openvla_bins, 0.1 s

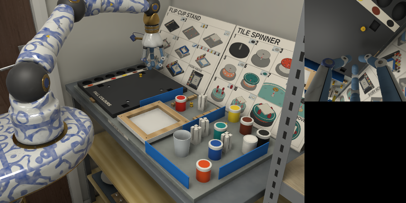R 6 -156 1363, 4 88 47, 80 -31 51, 21, tips 0 -19 147, 16 9 146, -16 9 147. Base. Camera 644, -3 -87 -49

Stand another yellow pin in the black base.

141 132 117 130 126 127 37 128 128 128 128 128 128 128 128 128 128 128 128
